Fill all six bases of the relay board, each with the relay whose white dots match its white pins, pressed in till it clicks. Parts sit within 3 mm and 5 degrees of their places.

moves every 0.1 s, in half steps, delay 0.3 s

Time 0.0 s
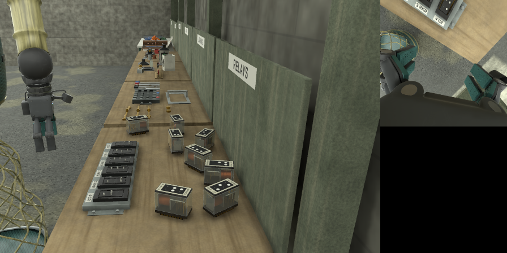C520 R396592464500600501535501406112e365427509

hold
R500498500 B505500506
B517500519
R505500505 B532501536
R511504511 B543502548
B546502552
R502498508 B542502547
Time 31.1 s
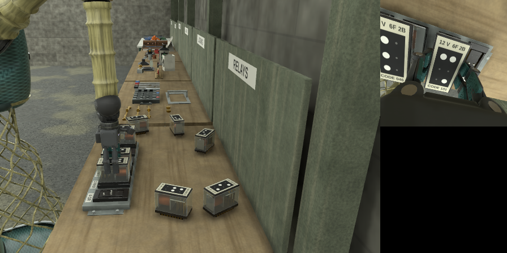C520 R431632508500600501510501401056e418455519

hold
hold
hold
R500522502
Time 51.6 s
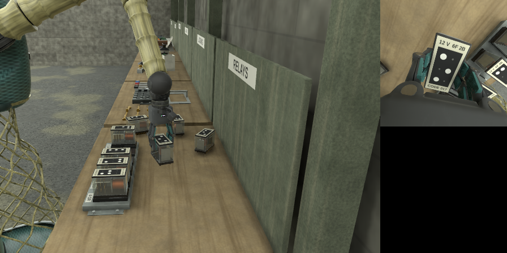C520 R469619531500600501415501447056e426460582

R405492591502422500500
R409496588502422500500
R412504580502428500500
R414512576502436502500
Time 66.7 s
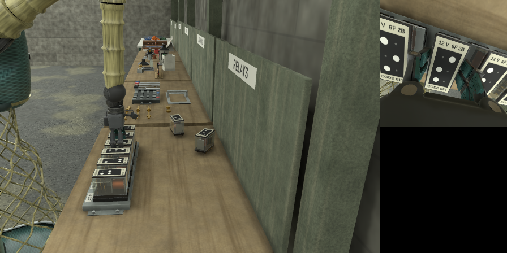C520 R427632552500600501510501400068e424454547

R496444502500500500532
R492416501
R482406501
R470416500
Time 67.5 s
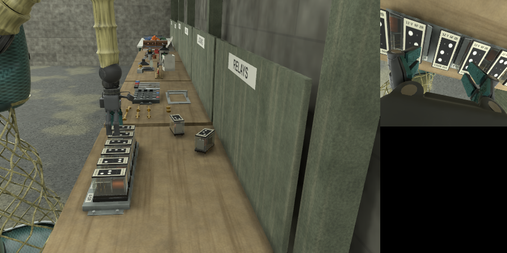C520 R422609552500600501510501400100e406431554

R498498502
hold
hold
hold
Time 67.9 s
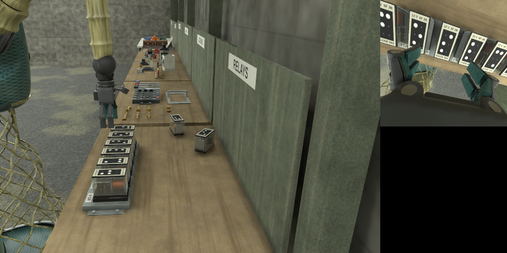C520 R419605551500600501510501400100e404428554

hold
hold
hold
hold
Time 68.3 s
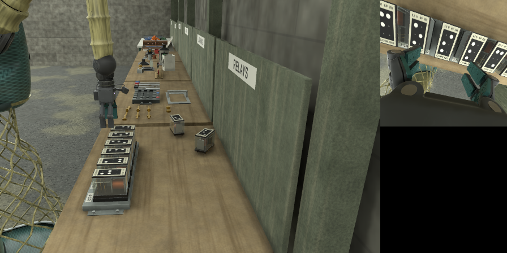C520 R419605551500600501510501400100e404428554

hold
hold
hold
hold
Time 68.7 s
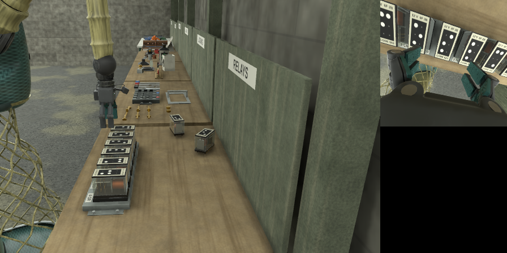C520 R419605551500600501510501400100e404428554

done
